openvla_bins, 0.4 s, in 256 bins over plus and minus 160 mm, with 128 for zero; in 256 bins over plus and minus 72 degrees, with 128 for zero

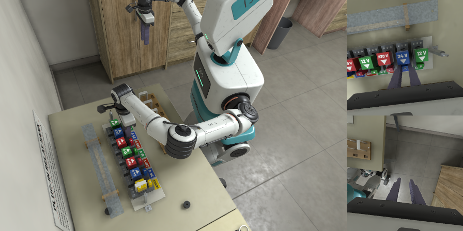R -155 -409 1245, -10 60 79, -45 -74 50, 31. L -211 74 1045, -9 60 80, -45 -74 50, 21. Base. Camera 952, 10 -60 -80

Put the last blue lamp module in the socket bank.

128 128 128 128 128 128 61 129 127 127 128 128 128 61 128 128 128
